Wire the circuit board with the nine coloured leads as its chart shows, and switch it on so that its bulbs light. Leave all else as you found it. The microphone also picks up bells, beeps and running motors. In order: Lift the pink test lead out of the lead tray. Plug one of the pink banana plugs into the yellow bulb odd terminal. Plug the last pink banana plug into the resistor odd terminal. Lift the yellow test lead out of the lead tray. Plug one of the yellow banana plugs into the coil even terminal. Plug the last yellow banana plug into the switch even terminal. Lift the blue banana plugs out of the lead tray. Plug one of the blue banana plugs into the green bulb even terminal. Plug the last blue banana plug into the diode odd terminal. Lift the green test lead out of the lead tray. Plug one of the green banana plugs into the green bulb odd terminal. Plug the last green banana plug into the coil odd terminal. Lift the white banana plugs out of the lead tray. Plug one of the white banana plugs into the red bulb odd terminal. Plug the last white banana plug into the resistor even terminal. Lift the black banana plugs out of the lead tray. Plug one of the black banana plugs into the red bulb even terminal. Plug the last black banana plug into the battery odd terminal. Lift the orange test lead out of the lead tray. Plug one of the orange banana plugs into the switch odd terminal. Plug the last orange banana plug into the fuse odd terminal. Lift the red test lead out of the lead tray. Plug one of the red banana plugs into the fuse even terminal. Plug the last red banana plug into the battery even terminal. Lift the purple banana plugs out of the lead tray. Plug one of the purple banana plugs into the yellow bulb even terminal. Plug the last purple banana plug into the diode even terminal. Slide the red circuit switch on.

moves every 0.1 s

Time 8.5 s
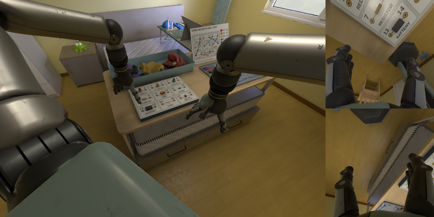C549 R545611328500600500419500558126t500425645i523574647m500574647r477574647e585517269 L453616373500600499581499442126t500576645i523426647m500426647r477426647e402514327 E535549

R500499498 L500499498
R500496498 L500496498
R500490499e498492501 L500489499e502491501
R501482499e499484501 L500481499e502483501
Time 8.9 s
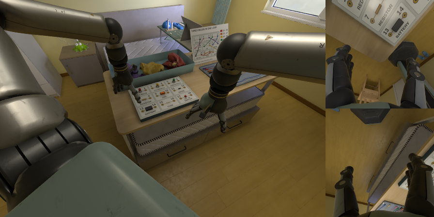C549 R544610328500600499419501558126t500425645i523574647m500574647r477574647e585517269 L453615373500600499581499441126t500576645i523426647m500426647r477426647e402514327 E535549

R501475498e499479501 L500475498e502478501
R500474498e498478501 L500474498e502477501
R500476498e498478501 L500475498e502477501
R500479499e498480502 L500479499e502479502
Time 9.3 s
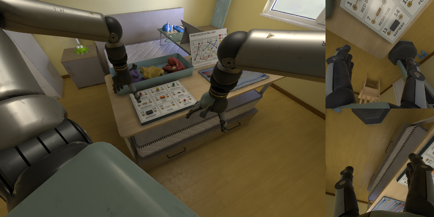C548 R545609328500600500419501558126t500425645i523574647m500574647r477574647e585517269 L453614373500600499581499441126t500576645i523426647m500426647r477426647e402515326 E535549

R500485499e499483503 L500485499e502482504
R500493499 L500492499e502490504
Le502497502
hold
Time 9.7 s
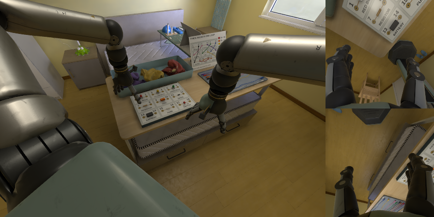C549 R545611328500600499419501558126t500425645i523574647m500574647r477574647e585517269 L453616373500600499581499442126t500576645i523426647m500426647r477426647e403514327 E535549

L501498498
hold
hold
hold
R500499498 L499498498500499500500
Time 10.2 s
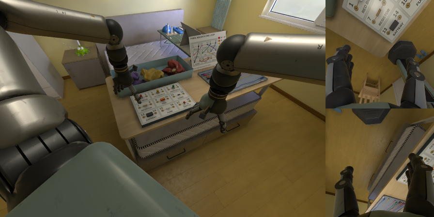C549 R545611328500600500419501558126t500425645i523574647m500574647r477574647e585517269 L453616373500600499581499442126t500576645i523426647m500426647r477426647e403514327 E535549

L498498498500497499500
L497497498500496499500
L496497498501495499500
L496496497501493498500e496500496
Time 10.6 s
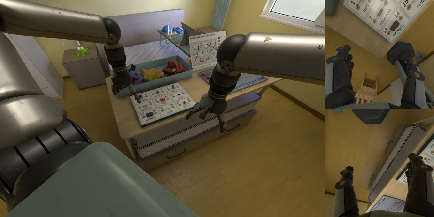C549 R544611328500600500419501558126t500425645i523574647m500574647r477574647e585517269 L452615373502600499584498446126t500576645i523426647m500426647r477426647e400515326 E535549

L495496497500492498500e495500495
L495496496499491498500e494502496
L495497496499490497500e492504495
L495496496500489496500e490504493
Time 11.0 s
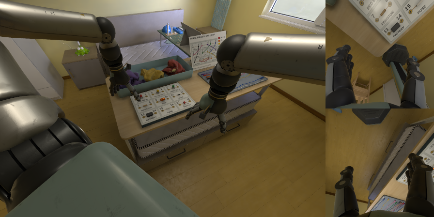C549 R545611328500600500419501558126t500425645i523574647m500574647r477574647e585517269 L450614372506600499591495458126t500576645i523426647m500426647r477426647e397516323 E535549

L495497495500487496500e490506493
L496497494499487496500
L497497494498486496500
L498498494498486495500
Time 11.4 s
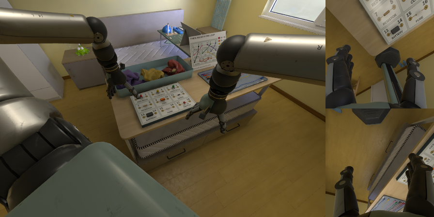C548 R545611328500600500419501558126t500425645i523574647m500574647r477574647e586517269 L449613371512599499597488477126t500576645i523426647m500426647r477426647e391520319 E535549

L500499493497485494500
L502499492496485494500
L504500492496485494500e490515495
L506500492496485494500e489518495
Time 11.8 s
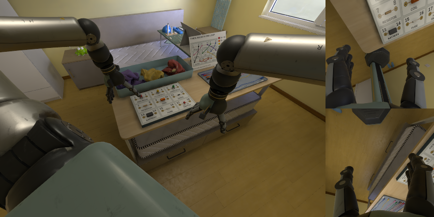C548 R545611328500600500419501558126t500425645i523574647m500574647r477574647e586517269 L450613368521598498598479500126t500576645i523426647m500426647r477426647e386525316 E535549

L508500491495485493500e490519496
L511500491494485493500e491520498
L514500491494485493500e494521500
L516500491493486493500e495522501
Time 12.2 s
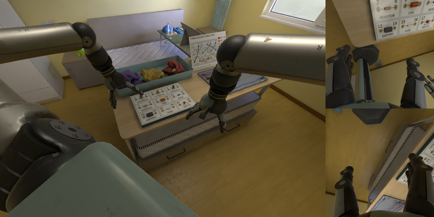C548 R545611328500600500419501558126t500425645i523574647m500574647r477574647e586517269 L455614365532595495592470524126t500576645i523426647m500426647r477426647e382532314 E535549

L518499490492487493500e495523502
L520498490492488493500e498521504
L522497490492488494500e500521506
L523496490491489494500e503520508
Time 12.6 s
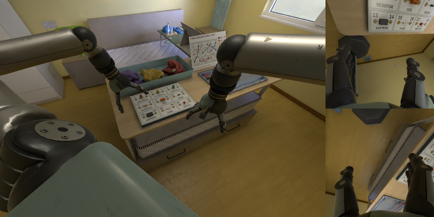C548 R545611328500600500419501558126t500425645i523574647m500574647r477574647e586517269 L464613361542590491583466545126t500576645i523426647m500426647r477426647e381541315 E535549

L524495491491490495500e502517509
L525494491491490495500e505517510
L526493490492491496500e506517511
L526491490492492497500e507512512
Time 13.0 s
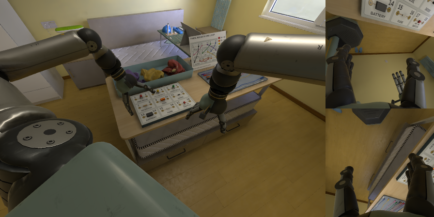C549 R545611328500600500419501558126t500425645i523574647m500574647r477574647e586517269 L475611358549586486573468561126t500576645i523426647m500426647r477426647e382548318 E535549

L525490490492493497500e508509513
L524490489492493498500
L523488490492493499500
L522488490492494500500
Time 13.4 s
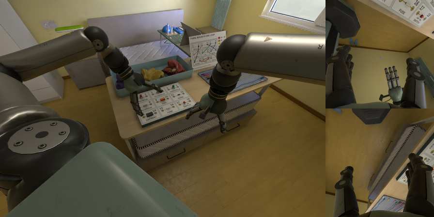C549 R545611328500600500419501558126t500425645i523574647m500574647r477574647e586517269 L485606354553583481565475572126t500576645i523426647m500426647r477426647e386551323 E535549

L521488490493495500500
L519488490494495501500e510501512
L517487491495495502500e510498511
Re498501501 L515487491495495502500e510493510
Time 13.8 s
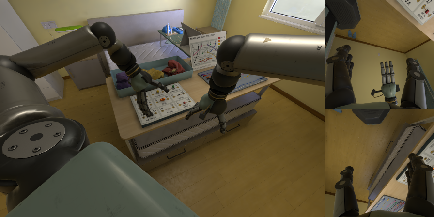C549 R545611328500600500419501558126t500425645i523574647m500574647r477574647e585517269 L493602350553582478559483579126t500576645i523426647m500426647r477426647e390552328 E535549

L513488492495495502500e509493509
L513487492495494503500e510491509
L511488492496495503500e510491508
L509489493497495503500e509493507
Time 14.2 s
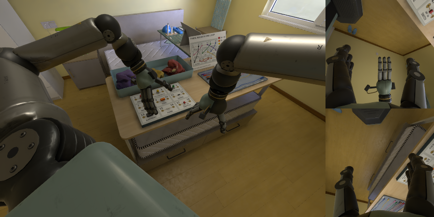C549 R544611328500600500419501558126t500425645i523574647m500574647r477574647e585517269 L497598348552582477554490584126t500576645i523426647m500426647r477426647e394548331 E535549

L507490494498495503500e508491505
L506491495498496503500e508489505
L505491496498496503500
L504492496498496503500
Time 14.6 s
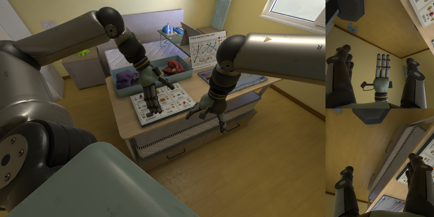C549 R544611328500600500419501558126t500425645i523574647m500574647r477574647e585517269 L500594346549584477548496588126t500576645i523426647m500426647r477426647e397544333 E535549

L503493496499496503500
L502493496499497503500e504492503
L502494496499497502500e504490501
L502495497500497501500
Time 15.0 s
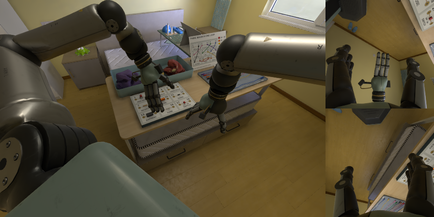C549 R544611328500600500419501558126t500425645i523574647m500574647r477574647e585517269 L501591345547586478543499590126t500576645i523426647m500426647r477426647e398541334 E535549

L501496498500498501500
L501497498500499501500
L501497498500499501500
hold
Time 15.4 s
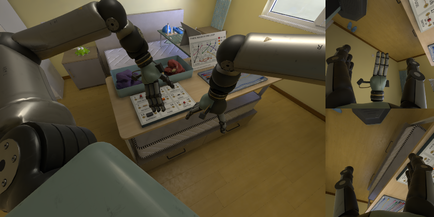C549 R544611328500600500419501558126t500425645i523574647m500574647r477574647e585517269 L501590345546586480541500591126t500576645i523426647m500426647r477426647e399540334 E535549

hold
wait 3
L500499497
hold
hold
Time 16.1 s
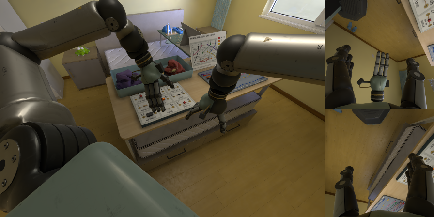C549 R544611328500600500419501558126t500425645i523574647m500574647r477574647e585517269 L501590344546587480541500591126t500576645i523426647m500426647r477426647e399540334 E535549

hold
B502499502
L501499498 B508495508
B516489516
B525482524
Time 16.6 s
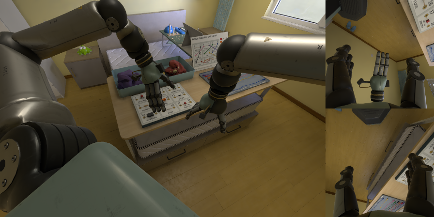C548 R545611328501600500419501558126t500425645i523574647m500574647r477574647e587517270 L502590345546586480541500591126t500576645i523426647m500426647r477426647e401540335 E535549

B533477531
B540473538
B547469545
L499499499 B551467549
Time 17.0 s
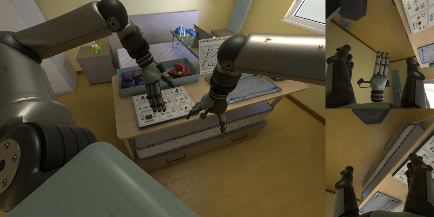C548 R545611328500600500419500558126t500425645i523574647m500574647r477574647e586517269 L502590345546587480541500591126t500576645i523426647m500426647r477426647e399540335 E535549

B554465552
B556464553
B557463554
B556464554
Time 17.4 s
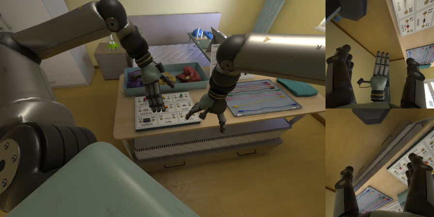C548 R545611328500600500419501558126t500425645i523574647m500574647r477574647e585517269 L501590344546587480541500591126t500576645i523426647m500426647r477426647e399540335 E535549

B554465552
B551467549
B545470544
B539474538
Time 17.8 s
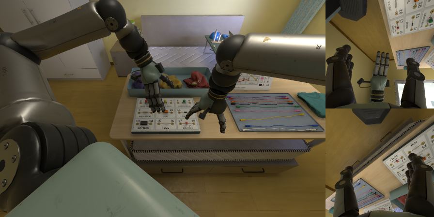C549 R544611328500600499419501558126t500425645i523574647m500574647r477574647e584517269 L501590344546587480541500591126t500576645i523426647m500426647r477426647e397540334 E535549

B533478532
B525484524
B516489516
B507494507
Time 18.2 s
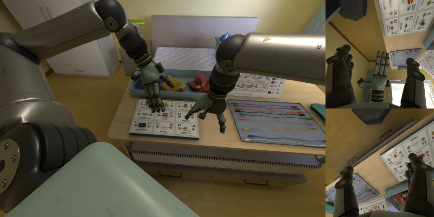C549 R544611328500600499419501558126t500425645i523574647m500574647r477574647e584517269 L501590344546587480541500591126t500576645i523426647m500426647r477426647e397540334 E535549

B503496506
B503492513
B507484524
B511476535
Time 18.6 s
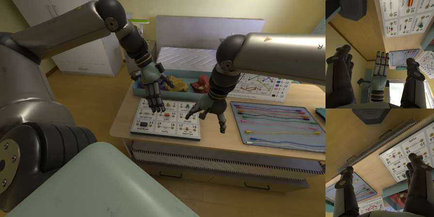C549 R545611328501600500419501558126t500425645i523574647m500574647r477574647e587517270 L501590344546586480541500591126t500576645i523426647m500426647r477426647e400540333 E535549

B515470545
B518465554
B521460562
B523456569
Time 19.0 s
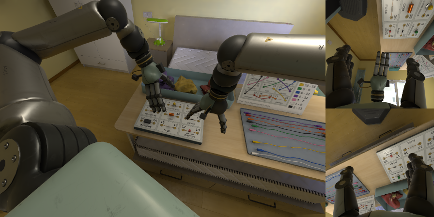C548 R545611328500600500419500558126t500425645i523574647m500574647r477574647e585517269 L502590344546587480541500591126t500576645i523426647m500426647r477426647e399540335 E535549

B524453574
B525452577
B526450579
B527450579
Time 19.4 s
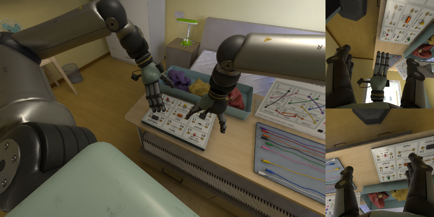C548 R545611328500600500419501558126t500425645i523574647m500574647r477574647e586517269 L502590344546587480541500591126t500576645i523426647m500426647r477426647e399540335 E535549

B527451578
B525453575
B522456568
B520460562
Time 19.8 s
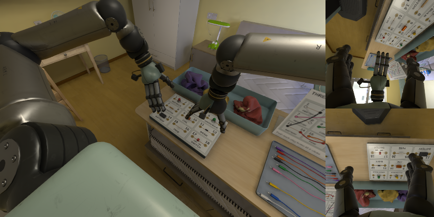C548 R544611328500600499419501558126t500425645i523574647m500574647r477574647e584517269 L501590344546587480541500591126t500576645i523426647m500426647r477426647e398540334 E535549

B518465555
B515470546
B511476536
B508484526
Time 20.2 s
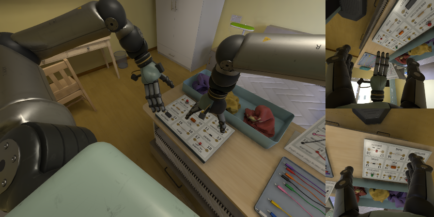C548 R544611328500600499419501558126t500425645i523574647m500574647r477574647e584517269 L501590344546587480541500591126t500576645i523426647m500426647r477426647e398540334 E535549

B504491514
hold
hold
hold
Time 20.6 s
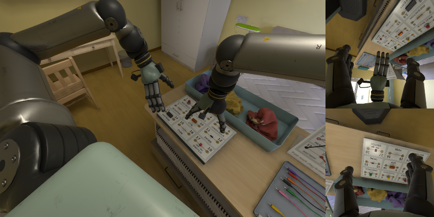C549 R544611328501600500419501558126t500425645i523574647m500574647r477574647e585517269 L501590344546587480541500591126t500576645i523426647m500426647r477426647e398540334 E535549

hold
hold
hold
hold
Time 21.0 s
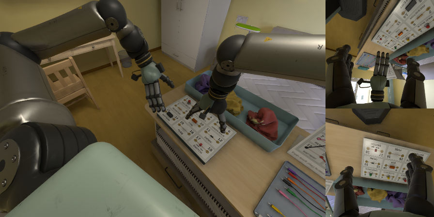C549 R544611328500600500419501558126t500425645i523574647m500574647r477574647e585517269 L501590344546587480541500591126t500576645i523426647m500426647r477426647e399540334 E535549

hold
E499500
E485502
E458504
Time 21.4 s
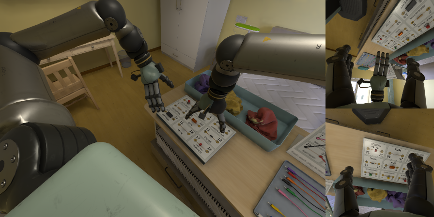C549 R543611328500600500418501557126t500425645i523574647m500574647r477574647e585517270 L500590344546587480540500592126t500576645i523426647m500426647r477426647e397540333 E535549

E424508
E393511
E372514
E364514
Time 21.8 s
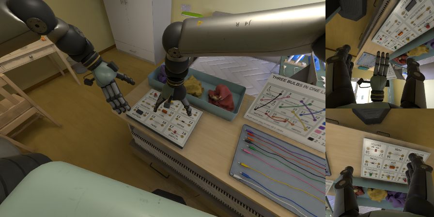C551 R502610339501600500402501522126t500425645i523574647m500574647r477574647e563516301 L456589337550587499502500600126t500576645i523426647m500426647r477426647e366539288 E512551

E373513
E395511
E430507
hold
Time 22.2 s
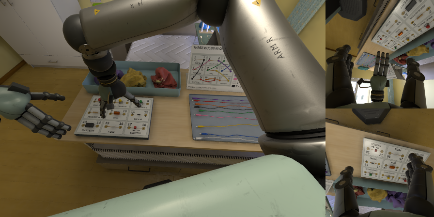C554 R455609330501600500403501477126t500425645i523574647m500574647r477574647e526515323 L414588309545587521458500591126t500576645i523426647m500426647r477426647e354539225 E486554

hold
hold
hold
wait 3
Ri500503499r500503499
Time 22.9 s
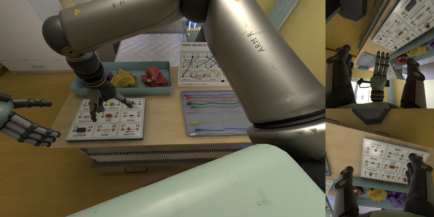C554 R447609327501600500405501469126t500425645i523574647m500574647r477574647e518515325 L408588301543587525450500587126t500576645i523426647m500426647r477426647e355538213 E481554

Ri500511495r500511495
Ri500517491r500517491
Ri500521487r500521487
Ri500516489r500516489
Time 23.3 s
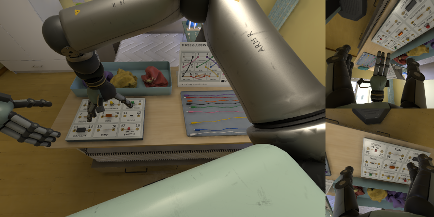C554 R447609327501600500405501469126t500425645i523589639m500574647r477589639e518515325 L408588301543587525450500587126t500576645i523426647m500426647r477426647e355538213 E481554

Ri500511492r500511492
Ri500507495r500507495
hold
Ri500502498r500502498
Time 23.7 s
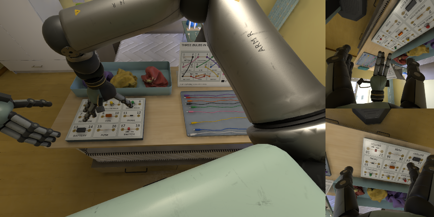C554 R447609327501600500405501469126t500424645i523602630m500574647r477602630e518515325 L408588301543587525450500587126t500576645i523426647m500426647r477426647e355538213 E481554

Li500498499r500498499
Ri500501499r500501499 Li500490495r500490495
Ri500502498r500502498 Li500486493r500486493
Li500480489r500480489
